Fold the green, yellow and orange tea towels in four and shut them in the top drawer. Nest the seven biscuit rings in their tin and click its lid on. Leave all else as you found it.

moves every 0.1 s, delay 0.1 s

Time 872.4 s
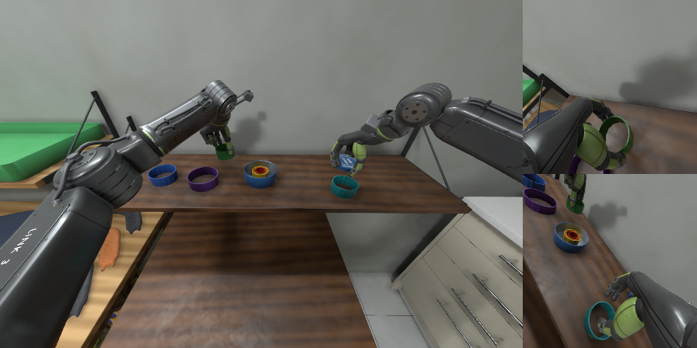C535 R559569356500600500457500590038t515520624i524573625m506573625r490541566l479539560e617543277 L467571391512599511567500426061t515494625i524417626m507418625r490458556l478459551e431546308 E500535

L520495488500511499500
L521496488500512499500
L522499487500512500500
L523501486500511500500
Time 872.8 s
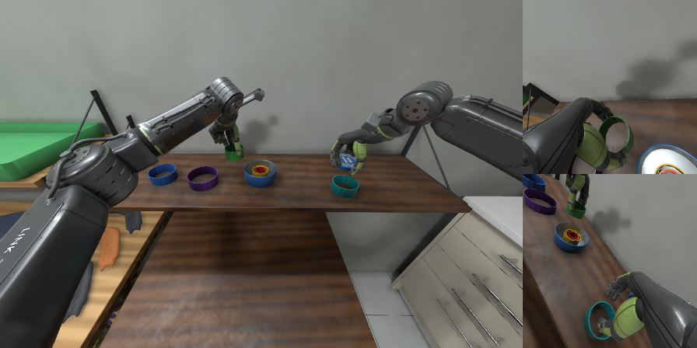C535 R559569356500600500457500590038t515520624i524573625m506573625r490541566l479539560e617542278 L476569387515598509553500415061t515494625i524417626m507418625r490458556l478459551e430545308 E500535

L524502486500511499500
L524503486500511499500
L524504486500511500500
L523505486500510500500e505501501
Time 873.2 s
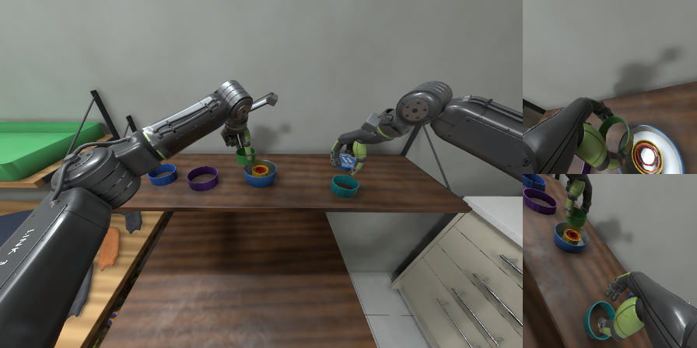C535 R559569356500600500457500590038t515520624i524573625m506573625r490541566l479539560e617542277 L487570381516598507538500408061t515494625i524417626m507418625r490458556l478459551e430546308 E500535

L520504487500509499500
L516502490500507499500
L511502493500505500500
L506501495500503500500
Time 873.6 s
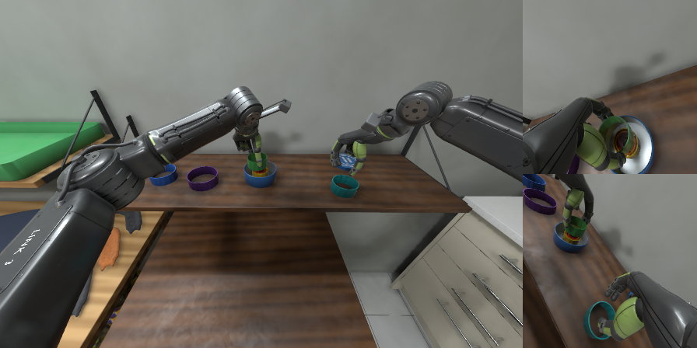C535 R559569356500600500457500590038t515520624i524573625m506573625r490541566l479539560e617542278 L496572376517598504526500403061t515494625i524417626m507418625r490458556l478459551e432547309 E500535

hold
hold
hold
hold
hold
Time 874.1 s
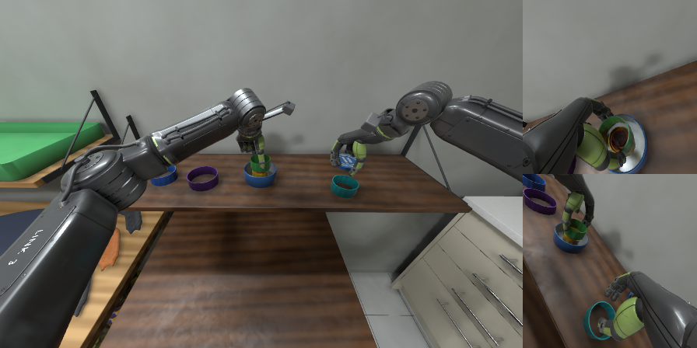C535 R559569356500600500457500590038t515520624i524573625m506573625r490541566l479539560e617542278 L498573375517598504523500403061t515494625i524417626m507418625r490458556l478459551e432548309 E500535

L498498500
hold
L499498499
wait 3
L499501498
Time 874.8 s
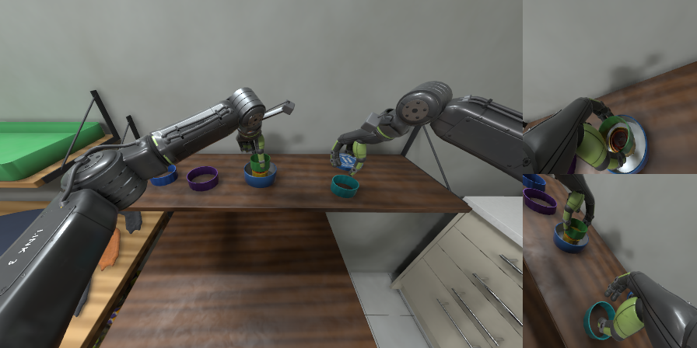C535 R559569356500600500457500590038t515520624i524573625m506573625r490541566l479539560e617542277 L498573376517598504523500403061t515494625i524417626m507418625r490458556l478459551e432547309 E500535

L499503498
L498505498
L498505498
L499504498
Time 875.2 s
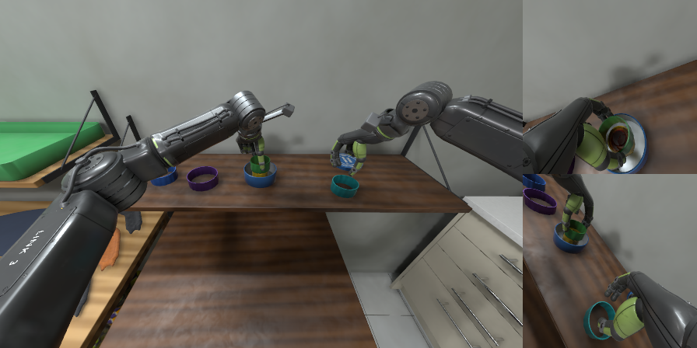C535 R559569356500600500457500590038t515520624i524573625m506573625r490541566l479539560e617542277 L498575375517598504523500403061t515494625i524417626m507418625r490458556l478459551e432548309 E500535

L499504498
L499504498
L499504499
L499504499
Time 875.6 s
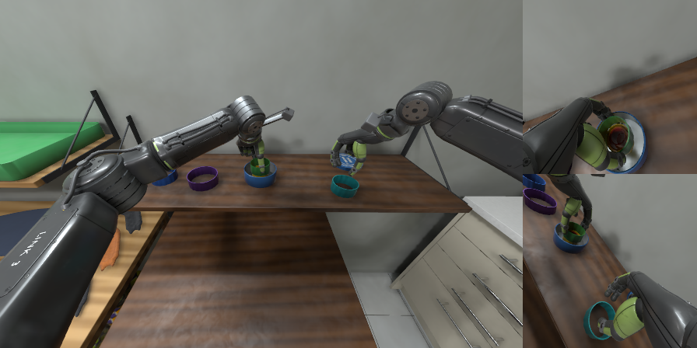C535 R559569356500600500457500590038t515520624i524573625m506573625r490541566l479539560e617542278 L498577375517598504523500403061t515494625i524417626m507418625r490458556l478459551e431550309 E500535

L499504498
L499504498
L498504499
L498502499
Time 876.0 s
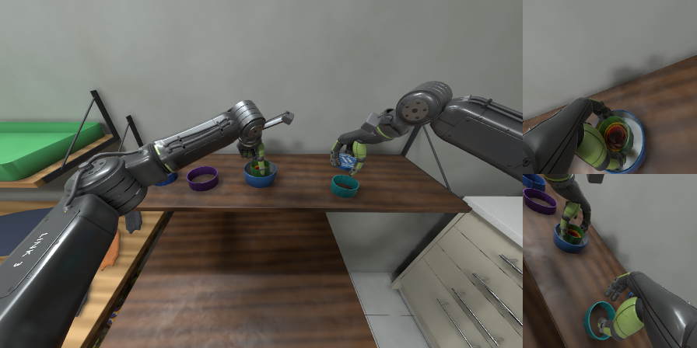C535 R559569356500600500457500590038t515520624i524573625m506573625r490541566l479539560e617542277 L498579375517598504523500403061t515494625i524417626m507418625r490458556l478459551e431551309 E500535

hold
hold
Lt500496500i500502500m500503499
Lt500501500i500501500m500501500
Lt500502500i500498500m500498500
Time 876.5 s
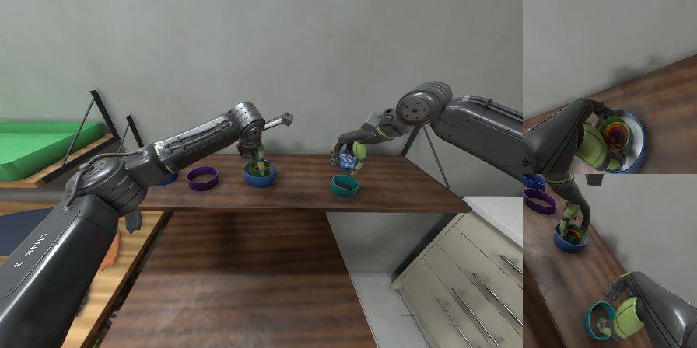C535 R559569356500600500457500590038t515520624i524573625m506573625r490541566l479539560e617542277 L498580375517598504523500403062t515494624i524417626m507418625r490458556l478459551e431551309 E500535

Lt500503500i500496500m500496500
Lm500496500
Lt500501500i500496500m500495500r500501502l500501501
Lt500499500r500501504l500501504
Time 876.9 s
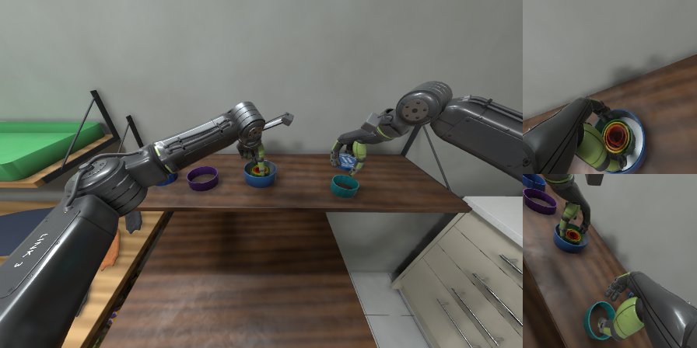C535 R559569356500600500457500590038t515520624i524573625m506573625r490541566l479539560e617542277 L498580375517598504523500403069t515497624i524413626m507414625r490458556l478459551e431551309 E500535

Ll500501503
Lr500501506l501501505
Lt500499500r500501505l501501504
Lr500501503
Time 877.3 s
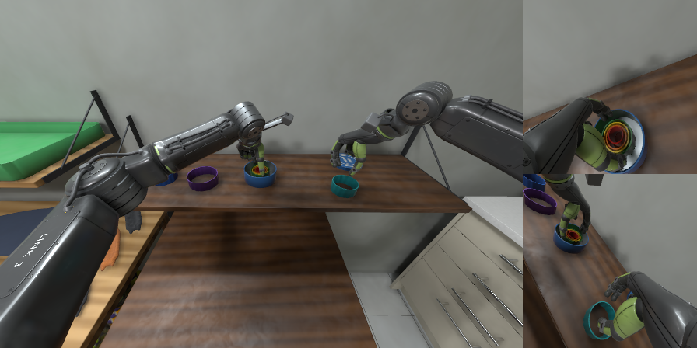C535 R559569356500600500457500590038t515520624i524573625m506573625r490541566l479539560e617542278 L498580375517598504523500403070t515496624i524411626m507411625r490459562l478460556e431551309 E500535

Lr500500501
hold
L499495499
L499488499
L499482498r500500501l500500501
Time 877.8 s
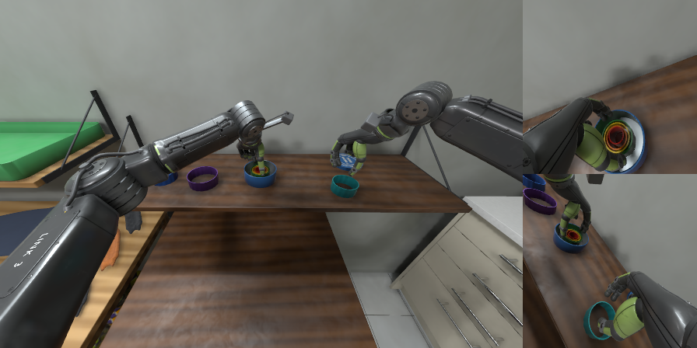C535 R559569356500600500457500590038t515520624i524573625m506573625r490541566l479539560e617542278 L498578375517598504523500403070t515496624i524411626m507411625r490460564l479461558e431551309 E500535

L499480498
L499484498r500500501
L499492499r500500501l501500501
L499497499
